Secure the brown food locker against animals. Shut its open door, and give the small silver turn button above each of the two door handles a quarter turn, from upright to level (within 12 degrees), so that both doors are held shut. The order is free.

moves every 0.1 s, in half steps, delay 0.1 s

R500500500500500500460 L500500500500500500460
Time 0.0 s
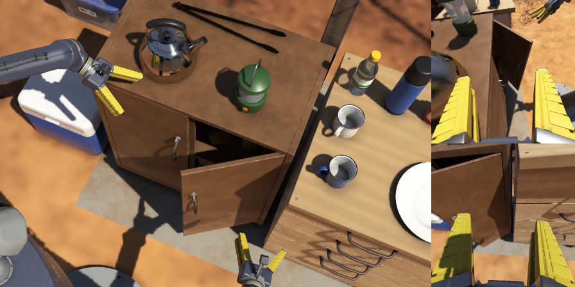C567 R553925343522546586592519466110e525872211 L449889452578553468462501407110e323858438

R496502507499500499460 L501500499500498497460
R488504519497500500460 L503500494497492492460
R473508543494500500500 L505500489494484483500
R458512568491498497500 L508500486491474472500
R446516587487498496460 L512504481489464462460
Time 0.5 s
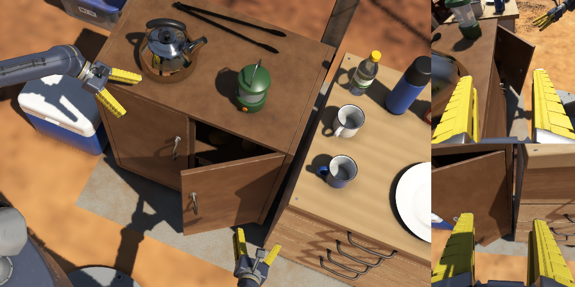C567 R548927351522548585593517466091e525877218 L450889450587543475472501404093e318861435

R441518595486498495460e490556592 L515510478486456457460
R441518598486500495460 L515516478486452457460
R442518597484500496460 L516524480485450458460
R443516595487498496460 L516532480485450461469
R448514594489498498462e481534605 L516536483485452467500
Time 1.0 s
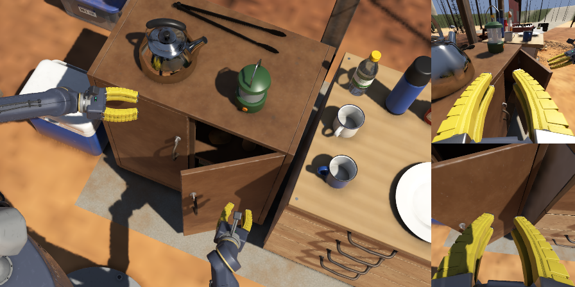C567 R533931376523558578594509466024e522889244 L454894445599508512513490401025e312881417

R456512588491500497500 L518548484486452471500
R464508585493500499500 L522568485484446474500
R474504574496500499500 L526588481481442479500
R479502566 L529600484481442488500
R484500564499502499500 L532606486481446496500
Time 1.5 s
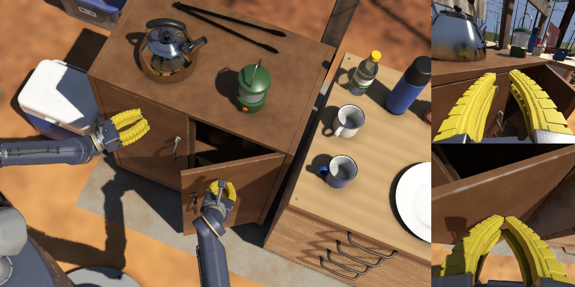C567 R525933397523562575594506466000e517894267 L460912441583493556552471420023e327906395

R482500571500502497500 L534608488482452505500
R486500585500504497500e467508587 L536608490485456513500
R491500591498506496500e463504594 L536606490486460520500
R498500589498506496500e466496594 L541608489488462527500
R504498581498506496500 L544604489491464533500
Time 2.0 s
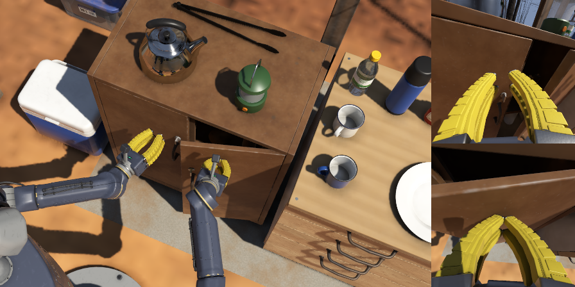C567 R522933419527562574593503463000e510894289 L469940439555510583581472449023e354921369

R508498565498506496500 L545598484493468537500
R510498551500506497500 L545588484493470540500
R510500534 L538570486494476536500
R506500520500502500500 L528544488497484527500
R503500508 L514524494496492516500
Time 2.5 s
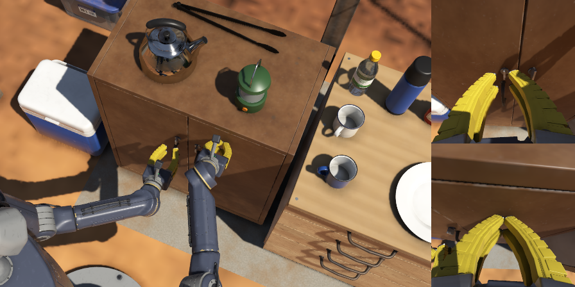C567 R524933431531562572591501459000e506891302 L479960435529526592596498471023e383922356

R500500503
hold
L499500501500500500500
hold
hold
R498498496 L502502507
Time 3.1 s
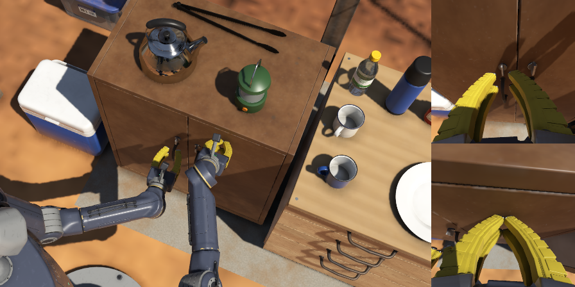C567 R524933431531562572591501459000e506891302 L480961435527528592596500472023e385922356

R495494490 L503504517
R491490472 L507508531
R487484449500502500540 L511512544
R489482427500500500540 L513512548
R499482414500500500540 L513512545
